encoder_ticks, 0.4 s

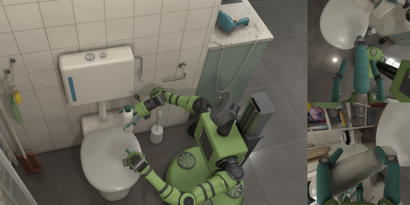R joints 54 47 -19 135 -136 103 103, 521 -244 355, 86 3 -51, -42 -52 -74, 88. L joints 95 19 -61 71 -74 93 -151, 526 -9 351, -4 -56 -83, -47 -72 51, 75. Torso joints 354. Camera 729 710 1846, -21 -55 -80, -96 27 7
2658,2580,1837,3583,500,3222,3215,88,3124,2268,1350,2857,1210,3111,328,75,354

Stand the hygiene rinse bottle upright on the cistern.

3010,2652,1678,3448,602,3337,3302,66,3080,2309,1402,2905,1218,3072,352,75,351
